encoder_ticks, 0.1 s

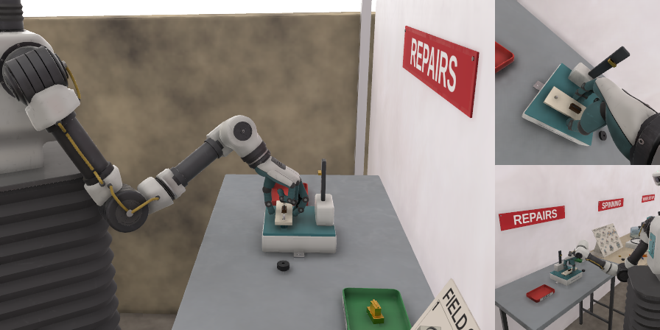R joints 22 6 101 -14 -89 30, 521 -319 76, 0 0 -100, 83 -56 0, 42, tips 15 17 124, 24 74 126, 6 74 126, -10 40 66, -22 39 59. Torso joints 352. Base. Camera -153 -1356 591, 46 83 -31, 87 -49 -2
2295,2116,3194,1889,1037,2387,42,15,17,124,24,74,126,6,74,126,-10,40,66,-22,39,59,352,0,0,2048

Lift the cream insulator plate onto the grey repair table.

2293,2115,3192,1888,1043,2389,23,15,21,124,24,67,126,6,70,126,-10,40,65,-22,39,59,352,0,0,2048
